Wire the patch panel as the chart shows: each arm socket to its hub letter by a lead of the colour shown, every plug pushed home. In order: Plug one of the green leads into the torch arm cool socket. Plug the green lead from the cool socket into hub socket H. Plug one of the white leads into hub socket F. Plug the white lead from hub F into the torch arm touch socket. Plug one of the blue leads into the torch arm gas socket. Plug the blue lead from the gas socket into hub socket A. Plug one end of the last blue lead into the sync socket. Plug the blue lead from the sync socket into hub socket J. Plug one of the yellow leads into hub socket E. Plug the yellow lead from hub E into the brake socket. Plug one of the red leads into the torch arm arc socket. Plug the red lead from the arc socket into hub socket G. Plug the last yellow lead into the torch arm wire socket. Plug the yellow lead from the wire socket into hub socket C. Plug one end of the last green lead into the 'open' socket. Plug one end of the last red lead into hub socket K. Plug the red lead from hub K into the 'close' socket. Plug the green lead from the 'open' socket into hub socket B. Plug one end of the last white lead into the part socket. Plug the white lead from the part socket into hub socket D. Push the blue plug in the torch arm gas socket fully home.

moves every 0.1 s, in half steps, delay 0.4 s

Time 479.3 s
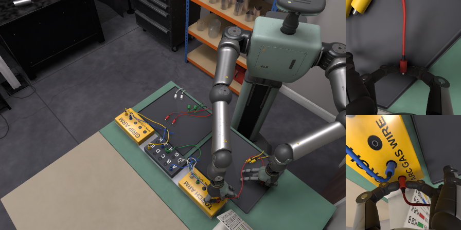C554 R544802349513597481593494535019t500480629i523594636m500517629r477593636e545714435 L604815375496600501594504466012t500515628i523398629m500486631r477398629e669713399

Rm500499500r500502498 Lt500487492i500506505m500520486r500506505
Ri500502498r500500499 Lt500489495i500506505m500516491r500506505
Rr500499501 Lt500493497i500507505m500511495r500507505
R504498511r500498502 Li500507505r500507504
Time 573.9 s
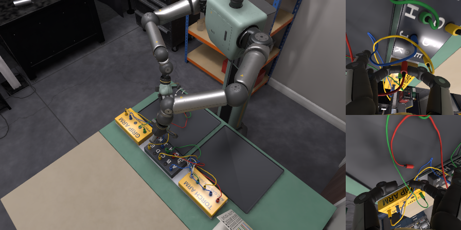C554 R480797480492593464558475422023t500479629i523602629m500519631r477603629e465717571 L471793431478596517446502416008t500515629i523423645m500490631r477422645e559706429

R500520498 L499498504
hold
hold
hold
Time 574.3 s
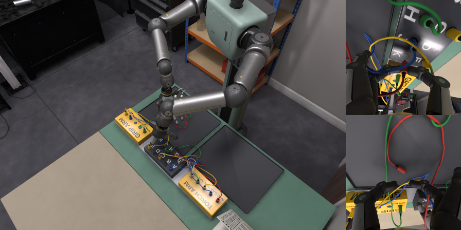C554 R482802472494598479580493441023t500479629i523602629m500519631r477603629e474715557 L471795431478596516448502415008t500515629i523423645m500490631r477422645e559706429

hold
R501498504
R501498506 L501496504
L501496506
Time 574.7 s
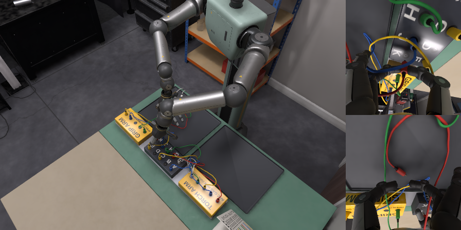C554 R482804471493598479581493442023t500479629i523602629m500519631r477603629e474716556 L471795431478596516448502415008t500515629i523423645m500490631r477422645e558706429

hold
hold
hold
L504504499503500495500
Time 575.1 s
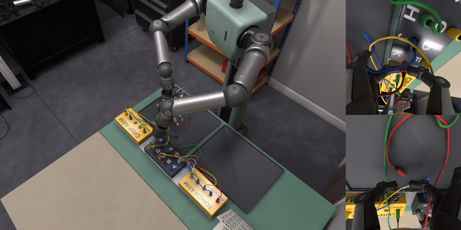C554 R482804472493598479581493442023t500479629i523602629m500519631r477603629e474716557 L471795431478596516448502415008t500515629i523423645m500490631r477422645e558706429

L507510496506500491500
L505512497
L501510502
L501508504
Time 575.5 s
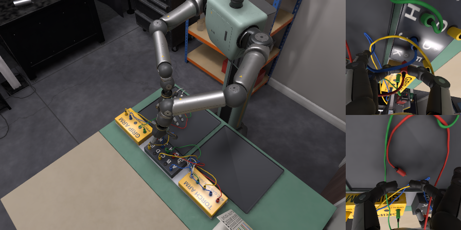C554 R482804472493598479581493442023t500479629i523602629m500519631r477603629e474716557 L471795431479596517448504415008t500515629i523423645m500490631r477422645e557706429

L501508504
L501508502
L501508502
hold
